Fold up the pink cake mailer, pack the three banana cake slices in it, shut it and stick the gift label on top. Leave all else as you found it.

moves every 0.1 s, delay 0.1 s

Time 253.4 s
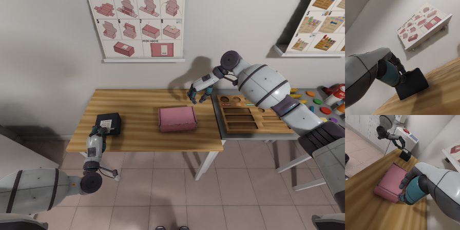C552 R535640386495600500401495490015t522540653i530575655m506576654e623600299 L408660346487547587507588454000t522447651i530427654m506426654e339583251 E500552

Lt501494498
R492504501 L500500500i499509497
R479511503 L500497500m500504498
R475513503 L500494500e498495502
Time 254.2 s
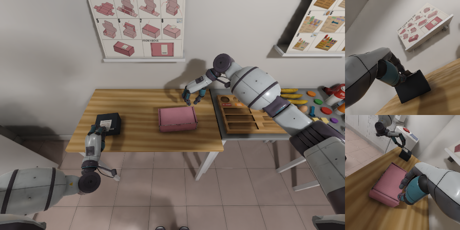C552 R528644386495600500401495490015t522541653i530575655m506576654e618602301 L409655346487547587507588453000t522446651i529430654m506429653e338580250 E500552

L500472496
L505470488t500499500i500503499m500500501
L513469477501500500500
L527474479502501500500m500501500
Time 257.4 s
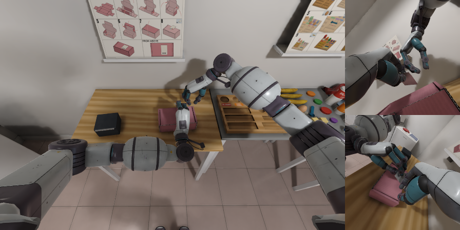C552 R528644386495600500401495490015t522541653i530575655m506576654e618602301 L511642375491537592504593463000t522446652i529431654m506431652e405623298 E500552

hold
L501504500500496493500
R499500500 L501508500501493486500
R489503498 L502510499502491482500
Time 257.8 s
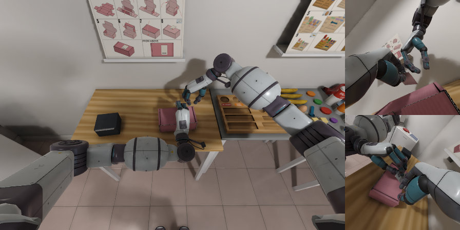C552 R528644386495600500401495490015t522541653i530575655m506576654e618602301 L511644375491538592511592463000t522446652i529431654m506431652e407624298 E500552

R479504497 L502509499502491483500t501495499i500504499m500502499
R471506496e488504507 L502510496501494489500t501494498e517520482
R471506496 L500512493i500505499e508517481
R471506496 L500513491t501496499i500504499
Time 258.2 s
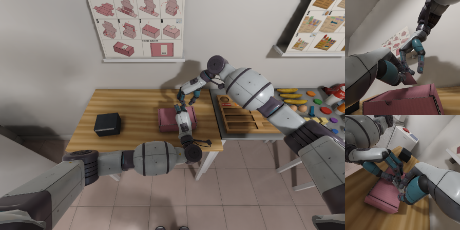C552 R519646385495600500401495490015t522541653i530575655m506576654e615603303 L512648374489538592532589467000t522446652i530431654m506431652e415632291 E500552

R474506496 L501511492t501497499i500503499
R484509496 L501507495m500501500
R494513497 Li500502499
R500514498
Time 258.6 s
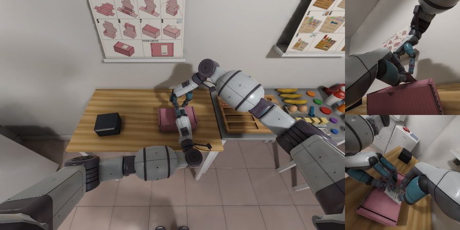C552 R511649383495600500401495490015t522541653i530575655m506576654e610605305 L512651372489538592531589467000t522446652i530431654m506431653e416636287 E500552

R501514498
R500513498
R500511499
R500509500
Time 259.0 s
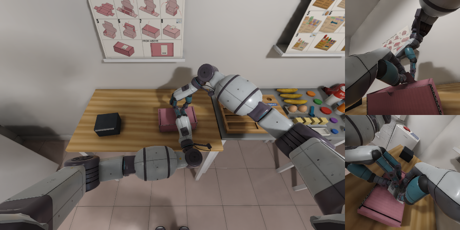C552 R511654383495600500401495490015t522541653i530575655m506576654e609608303 L512651372489538592531589467000t522446652i530431654m506431653e416636287 E500552

R500509500
hold
Rt499499500 Lt501495499i500503499
R500506500 Lt501494498i500504498m500501499
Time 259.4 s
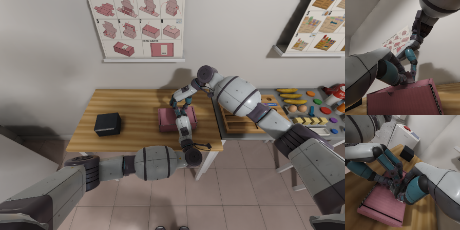C552 R511656383495600500401495490014t522541653i530575655m506576654e609608303 L512652372489538592531589467000t522447652i530431654m506431653e416636288 E500552

Rt499498500 L500500500t501493498i500505498m500502499
Lt500496499i500503500m500501500
Lt500499500i500501500
Rt498498501 Lt500501500i500499500m500499500
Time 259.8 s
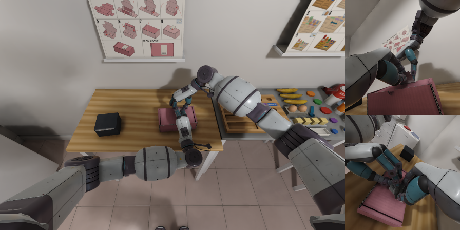C552 R511656383495600500401495490014t522541653i530575655m506576654e609608303 L512652372489538592531589467000t522446652i530431654m506431653e416636287 E500552

Lt500501500
Lt500501500i500499500m500498500
Lt500502500i500499500m500498500
Ri500501500 Lt500504500i500497500m500496500
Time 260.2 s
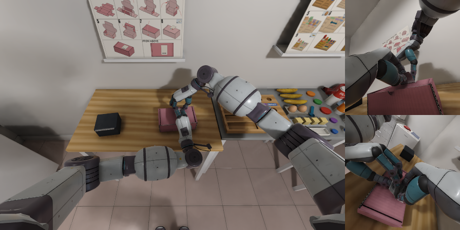C552 R511656383495600500401495491014t522541653i530575655m506576654e609608304 L512652372489538592531589467000t522448652i530430654m506430653e416636288 E500552

Rt498497501 Lt500512500i500493500m500493501
Lt500516500i500493500m500491501
Lt500516500m500494501
Ri500499500 Lt500512500m500498501
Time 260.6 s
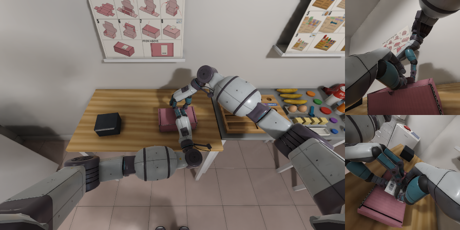C552 R511656383495600500401495490015t521541653i530576655m506575654e609608304 L512652372489538592531589467018t521460652i530423654m506421653e416636288 E500552

Lt501508501m500501501
hold
Lt502505502
Rm500501501 Lt502504502
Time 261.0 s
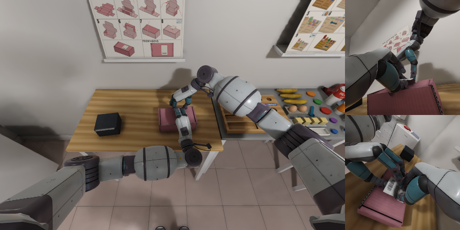C552 R511656383495600500401495490015t521540653i530575655m506575654e609608304 L512651372489538592531589467024t520465652i530422654m506421655e416636288 E500552

Lt502503502
Lt502501501
hold
Lt500499500
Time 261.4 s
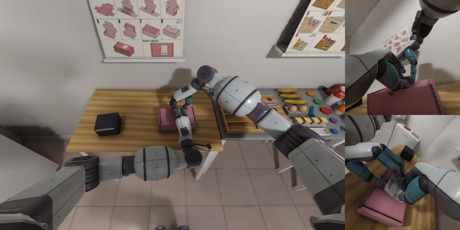C552 R511656383495600500401495490015t521541653i530575655m506576655e609608304 L512651372489538592531589467024t522466654i530422654m506422655e416636288 E500552

Lt500499500
Rt498496501 Lt500498500
Lt499498500
L500500500t499498499
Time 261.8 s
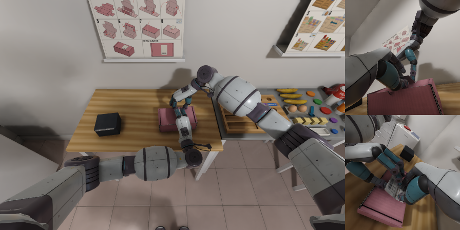C552 R511656383495600500401495490015t521541653i530575655m506576655e609608304 L512651372489538592531589467023t522465654i530422654m506422655e416636288 E500552

L500500496t499498499
L501500492
L501500489
L501500489e500507488
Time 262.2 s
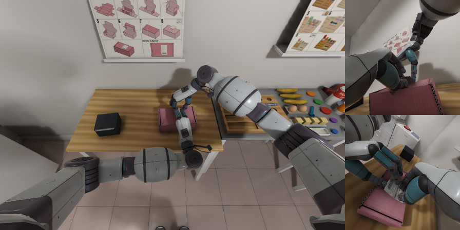C552 R511655383495600500401495491015t521541653i530575655m506576655e609608304 L512651369489538592531589467021t522462653i530422654m506422655e416636287 E500552

L501500489e500510484
R501506500 L501500488e500510484
L500498482e497508485
Rt499496500 L498496477e495509480
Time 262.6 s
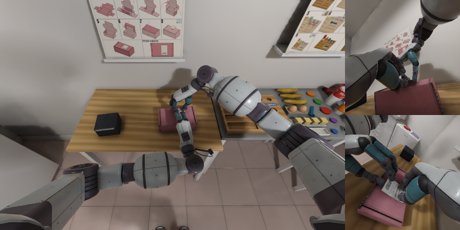C552 R511655383495600500401495490015t521541653i530575655m506576655e609608304 L513651364489538592531589467021t521462653i530422654m506422655e416639281 E500552

Rt499495500 L497495473e494512473
L497495474e494510476
L498496484
Rt499496501
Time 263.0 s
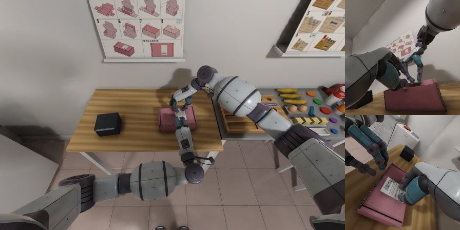C552 R511656383495600500401495490015t521540653i530575655m506576655e609609304 L512649353489538592531589467021t521462653i530422654m506422655e414644272 E500552

Rm500500499
Rt500499500i500499499m500499499 L500502501
Rt501504499i500496499m500498499
Rt501505499i500496499m500498500
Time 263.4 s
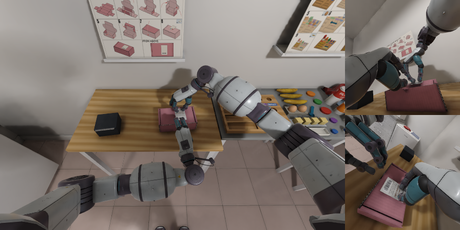C552 R511656383495600500401495490014t521541652i530574654m506576654e609608303 L511649353489538592531589467021t521462653i530422654m506422655e413644272 E500552

R500500498t501507499i500496499m500497500 L492498497498503501500t500504500i500496500m500496500
R500490494t501506499 L478494492494508502500t500508500i500492500m500492500
R500486488t500496501i500505501m500502500 L465490488490511504500t500511500i500490500m500490500e440478494
R500491482 L460487485489513504500t500511500i500489500m500489500e434470493
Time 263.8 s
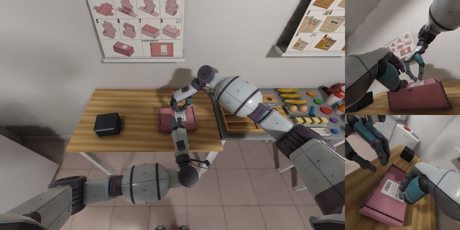C552 R511653381495600500401495490004t522547651i530570653m506573654e609608302 L506647350494543590527588460032t521468653i530416654m506416655e406642270 E500552

R500505481t499494502 L461488484489513504500t500511500i500489500m500489500e434465492
R501513489 L462488485489513504500t500511500i500489500m500489500e436461491
R501513498 L463488487489513504500t500511500i500489500m500489500e438456490
R500509500 L462489487489513504500t500511500i500489500m500489500e440452488
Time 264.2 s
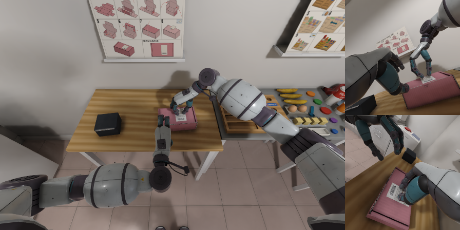C552 R511655376495600501401495490015t521540653i530576654m506575654e613609299 L491642344507556582513581443060t521482653i530402654m505402655e380628267 E500552

R500498498 L462488487489513504500t500509500i499492500m500492500e442447486
R500490492 L462488486489513504500e445442484
R501487487 L471491489491510503500e458451486
R502494483 L485495494
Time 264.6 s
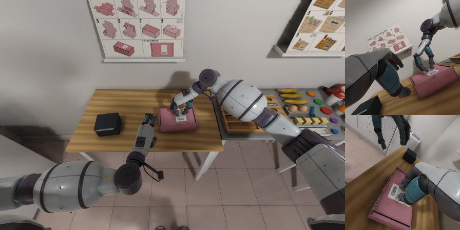C552 R512653374495600500401495490016t521540654i530576654m506576654e614609298 L477638338516569571497572431079t521492653i529392654m505392655e356607261 E500552

R503507484
R502514491
R500511498
hold
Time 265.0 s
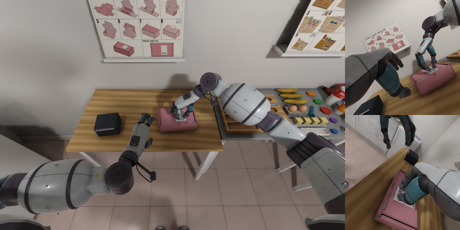C552 R512655369495600500401495490016t521540654i530576654m506576654e617610295 L474637337518570569495570429080t521492653i529392654m505392655e350601259 E500552

hold
R500501499
hold
Rt500501500
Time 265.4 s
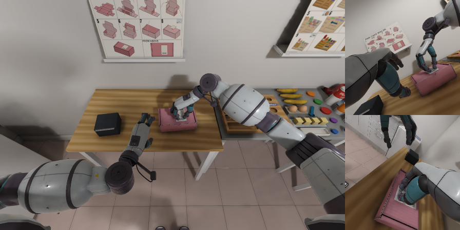C552 R512656369495600500401495490015t521540653i530576654m506576654e617611295 L475637337518570569495571429080t521492653i529392654m505392655e351601260 E500552

hold
hold
R500489500t500498499i500502500m500502500
R502477500499501500500t500494499i500505500m500506500
R516470499498507501500t500491500i500508501m500509501
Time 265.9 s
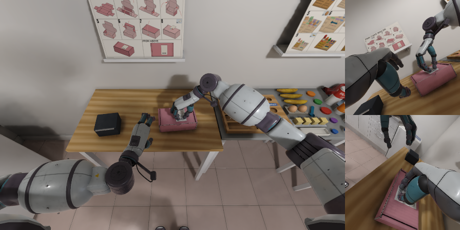C552 R512655369495600500401495490015t521540653i530576654m506576654e617610295 L475638337518570569495570429080t521492653i529392654m505392655e351601259 E500552

R531473496495514502500t500489500i500510500m500510500e531486484
R541475494494518503500t500489500i500511500m500510500
R542474494494519503500t500489500i500511500m500510500
R541474495494519502500t500489500i500511500m500511500
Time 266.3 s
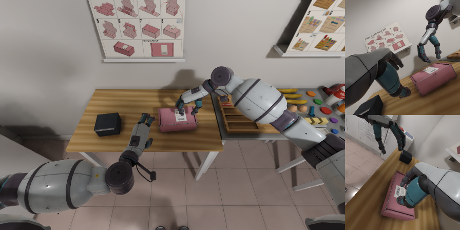C552 R522643367492600496401493507039t521528653i530588654m506588654e628605290 L475637337518570569495570429080t521492653i529392654m505392655e351601259 E500552

R540475495493518502500t500489500i500511500m500511500
R540475495493518502500t500489500i500511500m500511500
R538477494494517502500t500490500i500510500m500510500
R525484496496511502500
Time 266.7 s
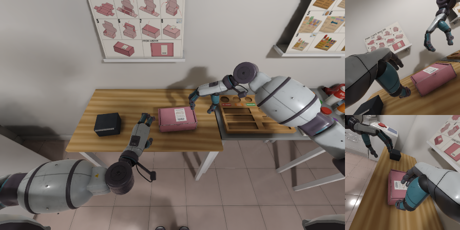C552 R538633365487599490406491533067t521515653i530602655m506602654e641598279 L475637337518570569495570429080t521492653i529392654m505392655e351601259 E500552

R510494498
hold
hold
hold
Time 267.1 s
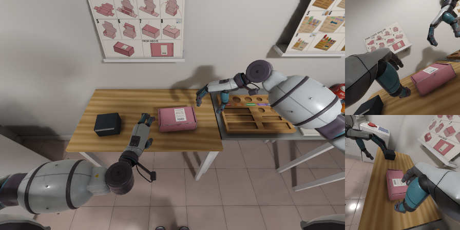C552 R545628364484598488410491543079t521508653i530608655m506608654e646595275 L475637337518570569495570429080t521492653i529392654m505392655e350601259 E500552

hold
hold
hold
hold
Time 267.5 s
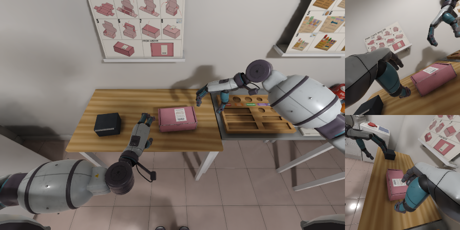C552 R545628364485598488410491542079t521508653i530608655m506608654e646595275 L475637337518570569495570429080t521492653i529392654m505392655e351601259 E500552

R499501500
hold
hold
hold
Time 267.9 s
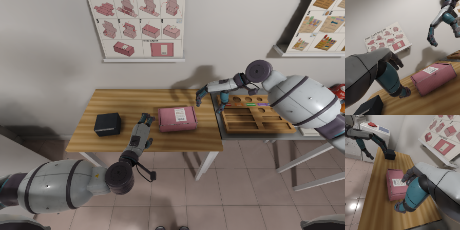C552 R544629364485598488410491542079t521508653i530608655m506608654e646595275 L475637337518570569495570429080t521492653i529392654m505392655e351601259 E500552

hold
hold
hold
hold
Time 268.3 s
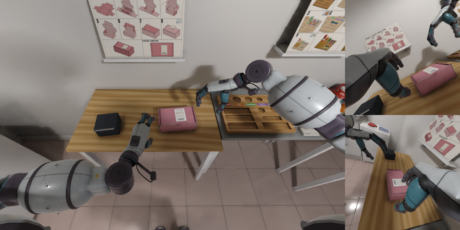C552 R544629364485598488410491542079t521508653i530608655m506608654e646595275 L475637337518570569495570429080t521492653i529392654m505392655e351601259 E500552

hold
hold
hold
hold
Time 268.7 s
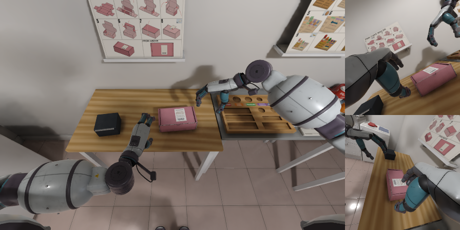C552 R544629364485598488410491542079t521508653i530608655m506608654e646595275 L475637337518570569495570429080t521492653i529392654m505392655e351601259 E500552

done
